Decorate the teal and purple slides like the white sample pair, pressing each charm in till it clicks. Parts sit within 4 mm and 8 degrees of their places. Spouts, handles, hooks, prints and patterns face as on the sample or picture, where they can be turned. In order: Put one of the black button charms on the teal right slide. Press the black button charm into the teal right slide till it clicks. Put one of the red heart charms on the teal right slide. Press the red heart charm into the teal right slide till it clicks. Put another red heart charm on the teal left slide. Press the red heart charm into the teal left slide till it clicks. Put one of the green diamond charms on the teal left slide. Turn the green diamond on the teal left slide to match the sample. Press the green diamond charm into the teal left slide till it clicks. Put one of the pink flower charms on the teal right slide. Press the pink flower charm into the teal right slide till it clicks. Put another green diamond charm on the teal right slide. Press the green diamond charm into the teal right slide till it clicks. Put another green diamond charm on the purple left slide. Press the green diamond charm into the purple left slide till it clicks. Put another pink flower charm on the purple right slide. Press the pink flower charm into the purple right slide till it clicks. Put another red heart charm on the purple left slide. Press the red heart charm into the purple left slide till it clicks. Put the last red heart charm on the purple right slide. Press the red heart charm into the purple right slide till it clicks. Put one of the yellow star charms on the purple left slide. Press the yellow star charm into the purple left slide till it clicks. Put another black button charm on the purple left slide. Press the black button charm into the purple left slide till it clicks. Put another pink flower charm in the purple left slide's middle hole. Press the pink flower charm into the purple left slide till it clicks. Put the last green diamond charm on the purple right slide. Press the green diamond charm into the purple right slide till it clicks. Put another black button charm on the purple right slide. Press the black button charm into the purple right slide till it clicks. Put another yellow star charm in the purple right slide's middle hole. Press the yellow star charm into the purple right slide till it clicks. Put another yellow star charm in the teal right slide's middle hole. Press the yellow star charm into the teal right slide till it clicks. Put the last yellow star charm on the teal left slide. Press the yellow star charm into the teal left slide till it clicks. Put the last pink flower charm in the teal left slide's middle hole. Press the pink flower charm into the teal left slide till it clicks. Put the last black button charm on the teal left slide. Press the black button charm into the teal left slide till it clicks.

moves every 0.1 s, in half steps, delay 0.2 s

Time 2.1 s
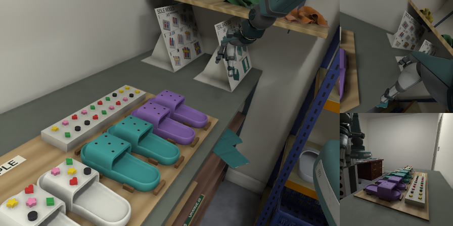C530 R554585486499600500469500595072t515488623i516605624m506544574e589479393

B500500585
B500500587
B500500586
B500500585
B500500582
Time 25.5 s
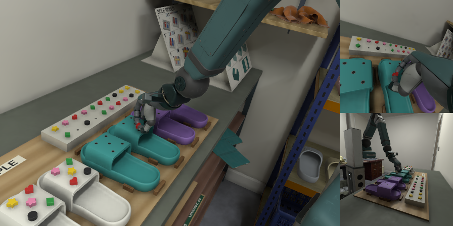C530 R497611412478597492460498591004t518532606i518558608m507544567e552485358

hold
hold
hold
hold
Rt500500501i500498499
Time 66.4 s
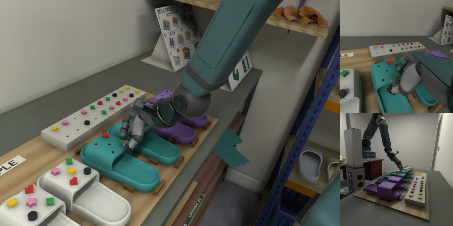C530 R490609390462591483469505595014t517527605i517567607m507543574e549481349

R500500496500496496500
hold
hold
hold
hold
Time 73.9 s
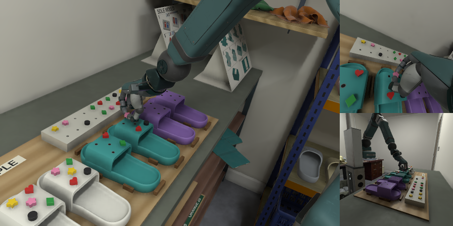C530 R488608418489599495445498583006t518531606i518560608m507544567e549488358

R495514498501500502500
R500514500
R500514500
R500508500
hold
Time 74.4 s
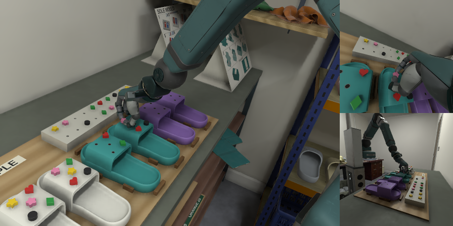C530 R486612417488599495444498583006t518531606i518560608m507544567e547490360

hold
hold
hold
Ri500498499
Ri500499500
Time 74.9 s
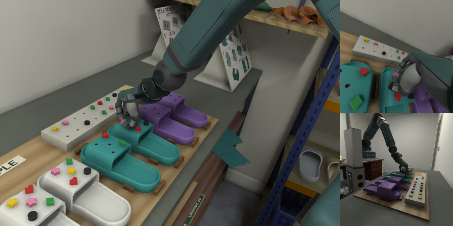C530 R486612417488599495444498583006t517531606i518560608m507544567e547491360

Rt500498500i500502500
Rt500495500i500504500
Rt499493501i499508499m500500502
Rt499496500m500499504
Rt500500501i499504499m500499505
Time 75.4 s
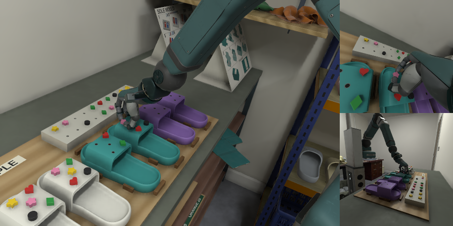C530 R486612417488599495444498583012t517527606i518564608m507544567e547491360

Rt500502500m500500505
R500492500497500497500i500499500
R500480500493500494500
R505476491492500492500
R517486475491500493500
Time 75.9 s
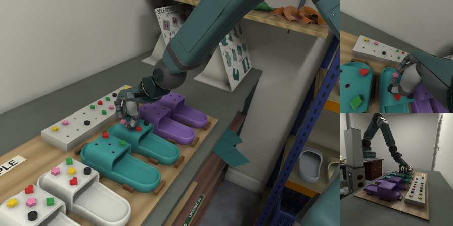C530 R486611417490599493444501583014t517527606i517567607m507544573e548490359

R520496472493500494500
R511500484
hold
hold
hold
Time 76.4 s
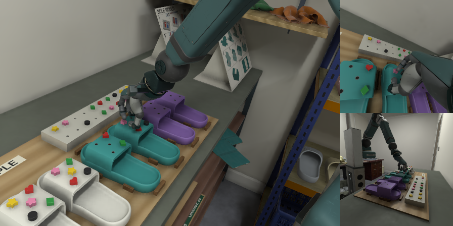C530 R489609413494599488444506583014t517527606i517567607m507544574e549487357

hold
R500506500
R500516500497500497500
R500532500492500492500
R500546500486500489500
R503546497488500488500i499502503
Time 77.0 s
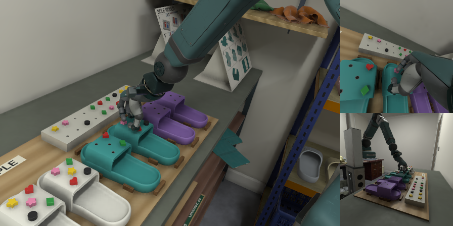C530 R489611413495599487445508583013t517527606i518565605m507544574e548488358

R505534491492500492500
R508504488501500502500i498508510
R504476489508500508500i497509511
R489472509508502508500i498508509
R468478536503504507500i499504503
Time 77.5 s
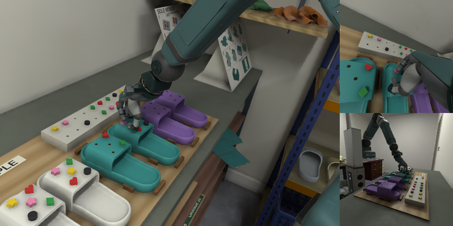C530 R489610413495599487445508583013t517527606i517567608m507544574e549487358

R449490557501506506500i501498498
R436496569501508506500i501496496
R434502574501508506500
R432508575501508506500
R434516574501506508500
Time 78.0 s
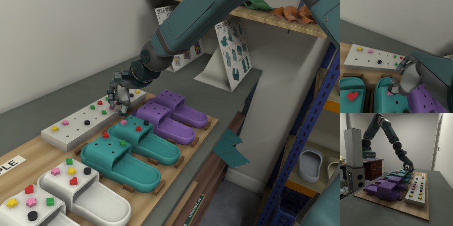C530 R476607427488599489449504586014t517527606i517567608m507544574e545496362

R435524572501506508500
R445536563501506508500
R456544550502506510500
R472544532502506510500
R487536516501506508500
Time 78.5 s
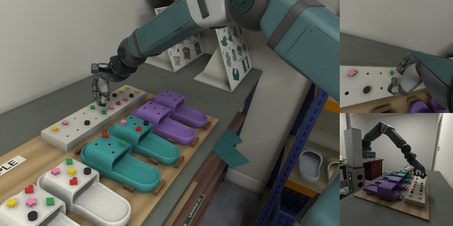C530 R460615444482598490454501589014t517527606i517567608m507544574e538518370

R498522505502504506500
hold
R500500500
hold
hold
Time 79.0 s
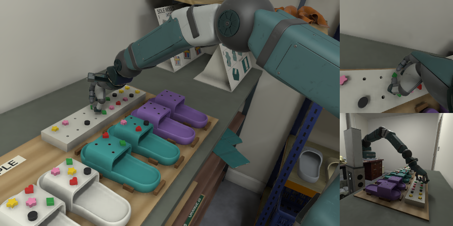C530 R458619446478597491456498590014t517527606i517567608m507544574e537523372

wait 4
R498514501t501503500i501495500
R499526503
R499524503t501503500i501495500
Rt500503500i500495500
R500504500i500495500
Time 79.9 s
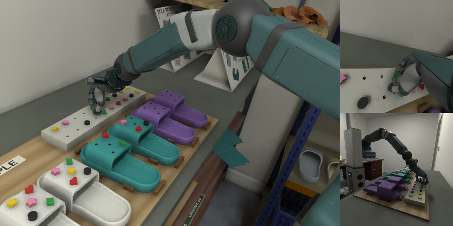C530 R458622447478597492456498590009t518529606i518562608m507544574e536526372

R498502501t499499500i500495500
Ri500497500
Rt500501500i500499499
Rt500504499i500498498m500500497
hold
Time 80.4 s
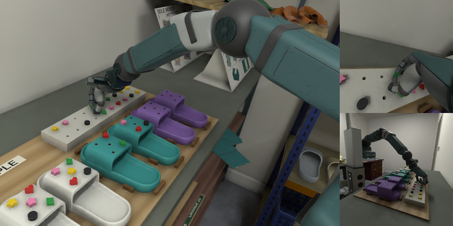C530 R458622447478597491456498590007t518529606i518557608m507544574e536526372

Rt500504499i500497499m500500497
Rm500500497
Ri501496499m500500497
R500500500m500500497
R500492500m500500497
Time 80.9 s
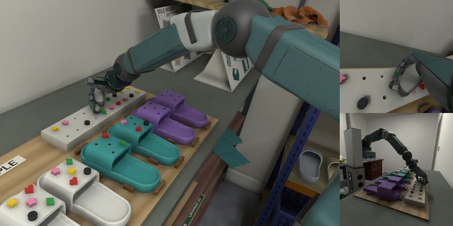C530 R458622447478597491456498590002t518534606i518557608m507544569e536526372

R500482500
R504466498m500500497
R512454493
R531444482
R553444471500502500500
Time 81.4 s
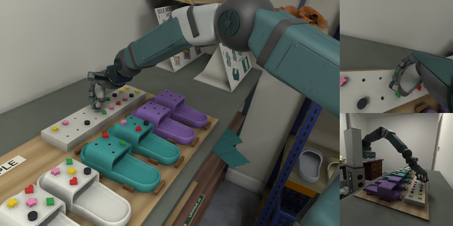C530 R459616446478597492457498590002t518534606i519557608m507544565e537520371

R570454461499504498500
R579470455499504498500
R584484453499504498500
R586494452499506498500
R581500456
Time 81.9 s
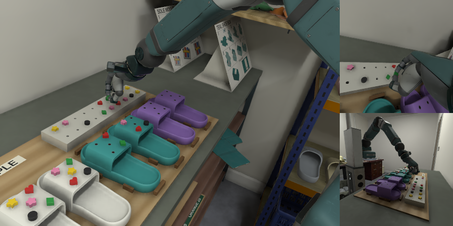C530 R476606436478597493459497591002t518534606i519557608m507544564e546498366

R570506461499504498500
R554508470499504498500
R539508479
R519504489
R507502497
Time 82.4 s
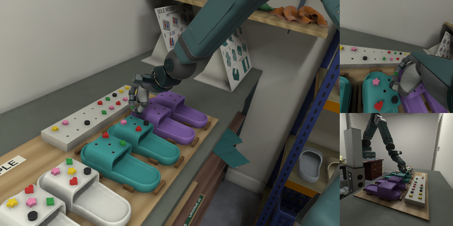C530 R493607427478597494463497593002t518534606i519557608m507544564e553489362

hold
hold
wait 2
Rt500501500i500495497
hold
hold
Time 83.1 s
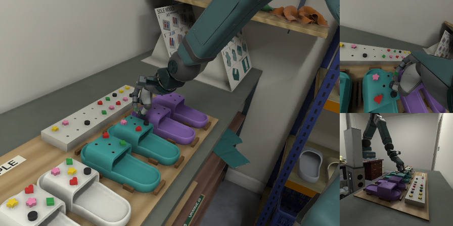C530 R494607427478597494463498593002t518534606i519557608m507544564e553488362

R495504498498504505500
R488508497497508508500
R485512496495508509500
R487512495497508508500
R491512495499506507500
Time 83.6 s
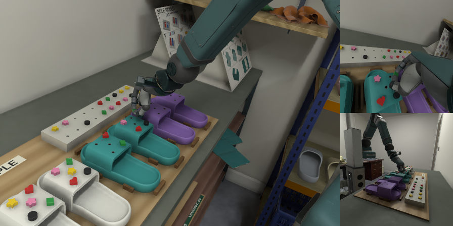C530 R492609426474596493467498594002t518533606i518557608m507544564e552490362

R497512497
R500514500500500500500
R500514500
hold
hold
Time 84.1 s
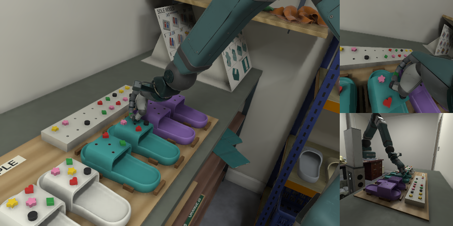C530 R491612426471596493469498595002t518533606i518557608m507544564e550492364

R500500500
hold
hold
Rt500501500i500498499
Rt499500500i500499500
Rt500498500i500502500
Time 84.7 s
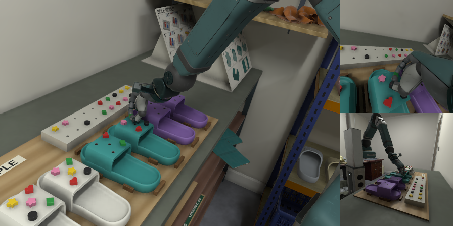C530 R490612426471596493469498595003t518533607i518557608m507544564e550492364

Rt500495501i499504499
Rt500492500i499510499m500500503
Rm500499506
Rt499497499i499506500m500500506
Rm499500506
R500492500497500499500t500501500m499500504
R500478500494502496500i500499500m500500503
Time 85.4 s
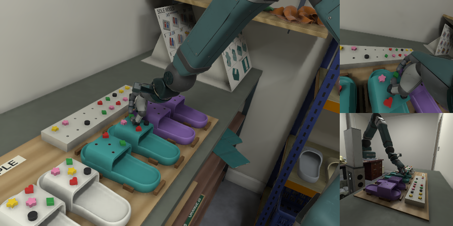C530 R490612426471596493469498595015t517525606i517567607m507544570e550492364

R502476490491502495500m500500502
R507486471491500493500t500501500
R509496466491498495500
R505500481
hold
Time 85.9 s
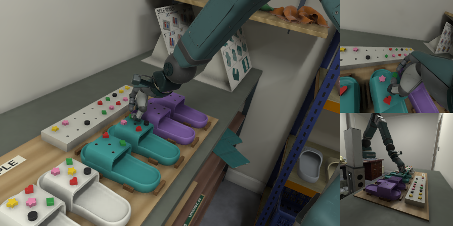C530 R491609422475596487469505595014t517526606i517567607m506543574e552488361

hold
hold
hold
R500506500499500498500
R500516500497500497500
R500534500492500492500
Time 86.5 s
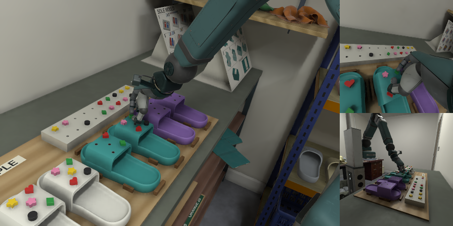C530 R492609421476596486469506595014t517527606i517567607m506543574e551488361

R502546499486498489500
R502546495486498489500i499502503
R502534490492500492500
R503502486502502504500i498508510
R501474487508500509500i497510511
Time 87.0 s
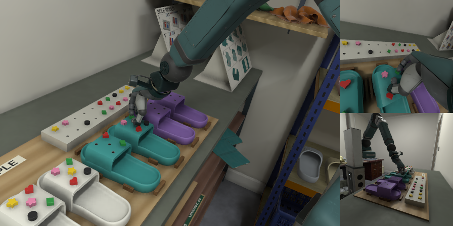C530 R492612422481596481469512594010t517527606i519561600m506543574e550491363

R483470505511496506500i497510509
R462476527509490500500i499504503
R444492546507488495500i500498498
R432502555507486495500i501496497
R430512559507486495500
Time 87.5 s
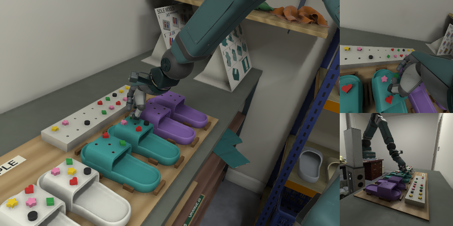C530 R487607425478597487464504593015t517527606i516571611m506543574e549491362

R431524558507486495500i500498499
R443538549509486496500i500499499
R458548538509486496500
R475544522510488498500
R489536509510490498500
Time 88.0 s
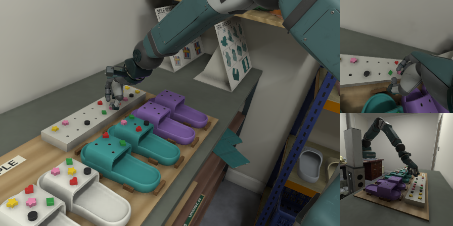C530 R471613439485598491453501588013t517527606i517567608m506543574e541509369

R497520503
R500508500502498499500
hold
hold
hold
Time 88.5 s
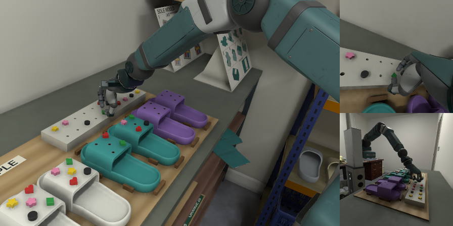C530 R468620441487599494448498585013t517527606i517567608m506543574e540514370

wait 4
R499514503t500504500i500495500
R500526504
R499524503t500504500i500495500
Ri500495500
R500504500i500495500
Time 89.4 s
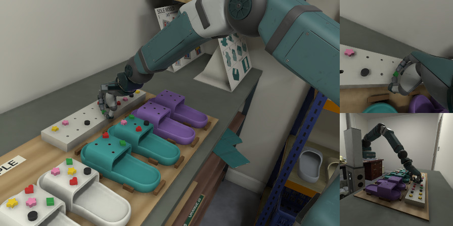C530 R468622442487599494448498585009t517530606i518563608m506543574e539516371

R499502503t500499501i501495500
Rt500497500i501495500
R500502500i501495500
Rt500501500i500499499
Rt500504499i500498498m500500499
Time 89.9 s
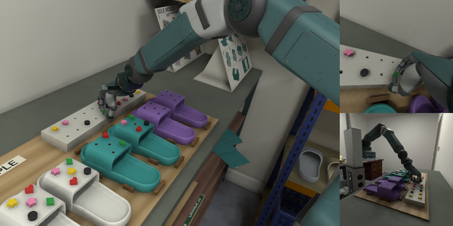C530 R468622442487599494448498585007t517528606i519557608m506543574e539516371

Rt500505499i500498498m500500497
hold
Ri500496499m500500497
R500498500i501496499m500500497
R500492500m500500497
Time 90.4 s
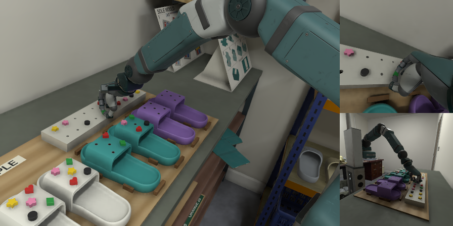C530 R468622442487599494448498585003t517532606i519557608m506544571e539516371

R502482499t501502499m500500497
R507464501
R519450503502500499500m500500497
R548442505501504497500
R577444506499508498500
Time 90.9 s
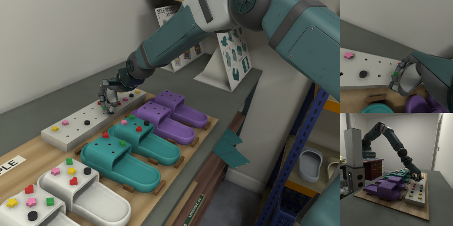C530 R470616442487599495448498585002t518533606i519557608m506544567e541511370

R597456508499512498500m500501498
R608472512501512497500
R612486512501514497500
R612494512499516498500
R605502511499514498500
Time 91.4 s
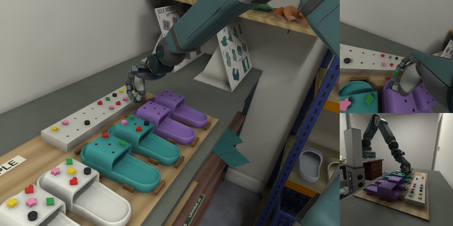C530 R494606445488599497456498590003t518533606i519557608m506545564e553495369

R594506511501512497500
R574506509501510497500
R553504507
R530504504499504498500
hold
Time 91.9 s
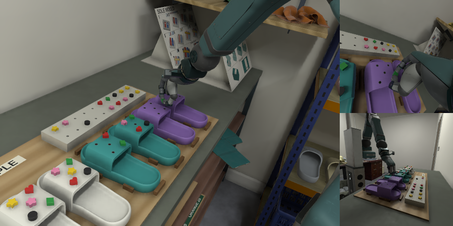C530 R515607447489599499466498594003t518533606i519557608m506545564e562490370

R503500501
hold
hold
Rt499501499i500496497
hold
hold
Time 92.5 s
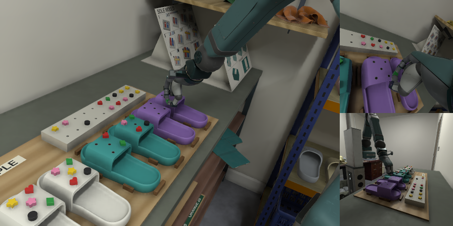C530 R517607447490599498466498594003t518533606i519557608m506545564e563490370

hold
R493510499501496497500
R485518496501492497500
R486520497
R493516499
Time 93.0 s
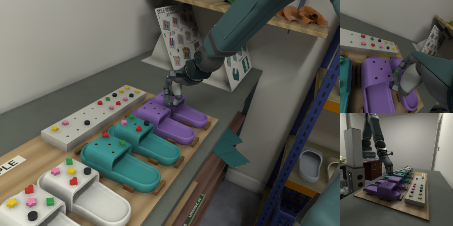C530 R516608447491600498465498594003t517533606i519557608m506545564e561491371

R500512500
R500512500
R500508500
hold
hold
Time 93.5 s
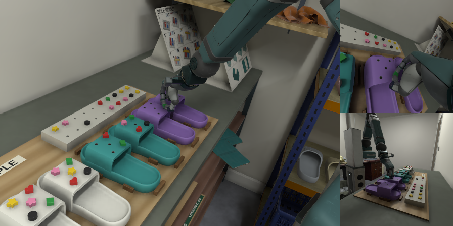C530 R515612447491600498463498593003t517533606i519556608m506545564e560494372

hold
hold
Ri500498499
Rt500501500i500499500
Rt500498500i500502500
Rt500495501i500504499
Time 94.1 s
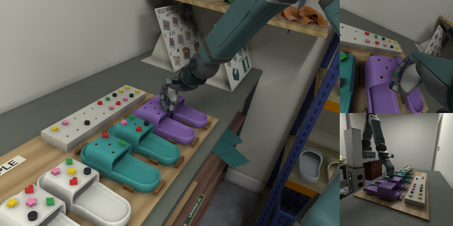C530 R515612447491600498463498593003t517533606i518557608m506545564e560494372

Rt500492499i499510499m500499503
Rt500493500m500499506
Rt500498500m500499507
Rm500500506
R500492500497500499500m500500504
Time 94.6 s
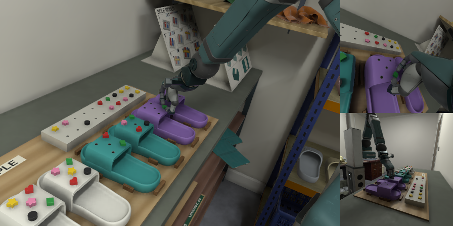C530 R515612447491600498463498593015t517525606i517567607m506543569e560494372

R500480500494500496500t500501500m500500503
R504476489491500495500i500499500
R510486472489500496500
R510496467492500497500
R506500480
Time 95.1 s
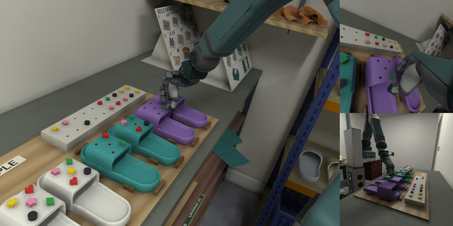C530 R516609444494600493463504593014t517527606i517567607m506543574e561490370

hold
hold
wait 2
R500508500499500498500
R500516500497500497500
R498534501491500493500
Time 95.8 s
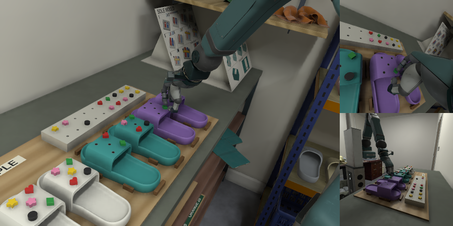C530 R517609441494599491463506593014t517527606i517567607m506543574e561490369

R500546500485500491500i500501501
R501546497486500493500
R503534492491500495500
R503504488502500499500i497508510
R500474489511498504500i497510511
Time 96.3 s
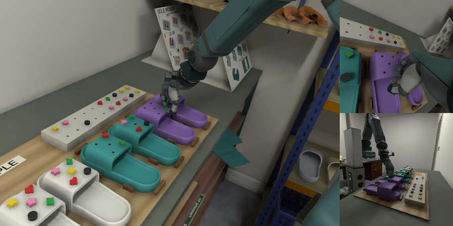C530 R516612443497599486464512592010t517527606i519561600m506543574e560493372

R483470507511496504500i497509509
R463478529505494502500i499504502
R441490545503492501500i500498498
R425496554504492500500i501496497
R420502557504492500500
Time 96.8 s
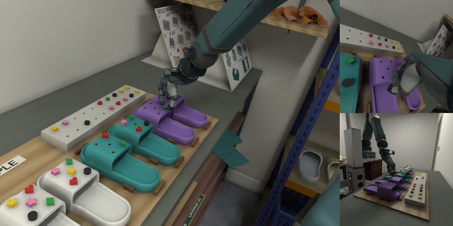C530 R511607446495600492461505592016t517527606i516571611m506543574e559493370

R423508558505492502500
R423516558505492502500i500499499
R424524555505492502500
R435536546505494502500
R448544536505494502500
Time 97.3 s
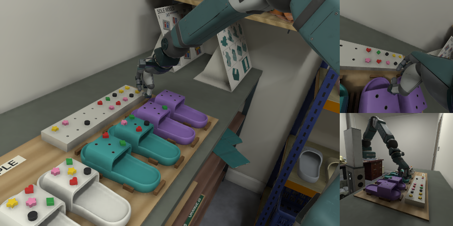C530 R491609461495600495454502589014t517527606i517567608m506543574e550512377

R466544523505496502500
R483536512505498502500
R495522504
hold
hold
